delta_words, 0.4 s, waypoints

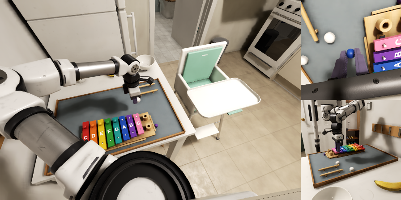R -83 540 426, -1 100 0, 30 0 -95, 17. Base. Camera 645, 0 79 62, 100 0 0

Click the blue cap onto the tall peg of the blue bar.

R left 51 up 4 near 85 tipnear 1 ccw 1 close 17 B500500500
